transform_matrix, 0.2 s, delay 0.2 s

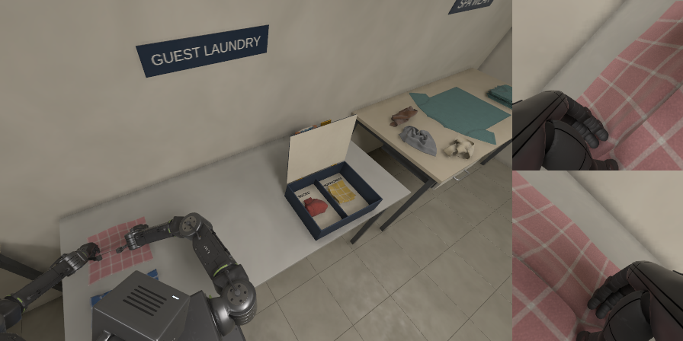R 600 66 13, 1 0 -100, 100 0 1, 23, tips 13 19 104, 18 56 106, 4 54 105, -11 52 103, -23 56 92. L 607 262 13, 1 0 -100, -100 7 -1, 21, tips 12 -20 105, 18 -53 106, 3 -54 105, -10 -54 102, -23 -54 92. Base. Camera -49 -157 1116, 54 -33 -77, -47 -88 5
right matrix: 0.003 1.000 0.010 0.600 1.000 -0.003 0.000 0.066 0.001 0.010 -1.000 0.013; gripper: 0.023; thumb: 0.013 0.019 0.104; index: 0.018 0.056 0.106; middle: 0.004 0.054 0.105; ring: -0.011 0.052 0.103; little: -0.023 0.056 0.092
left matrix: -0.071 -0.997 0.010 0.607 -0.997 0.071 -0.004 0.262 0.003 -0.011 -1.000 0.013; gripper: 0.021; thumb: 0.012 -0.020 0.105; index: 0.018 -0.053 0.106; middle: 0.003 -0.054 0.105; ring: -0.010 -0.054 0.102; little: -0.023 -0.054 0.092
base: 0.000 0.000 0.000

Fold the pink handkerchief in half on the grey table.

right matrix: 0.002 1.000 0.006 0.600 1.000 -0.002 -0.002 0.066 -0.002 0.006 -1.000 0.010; gripper: 0.008; thumb: 0.013 0.026 0.105; index: 0.018 0.045 0.105; middle: 0.004 0.046 0.105; ring: -0.011 0.043 0.102; little: -0.023 0.047 0.092
left matrix: -0.071 -0.997 0.007 0.607 -0.997 0.071 -0.002 0.262 0.002 -0.007 -1.000 0.011; gripper: 0.006; thumb: 0.013 -0.028 0.105; index: 0.018 -0.043 0.106; middle: 0.003 -0.046 0.105; ring: -0.010 -0.046 0.102; little: -0.024 -0.046 0.092
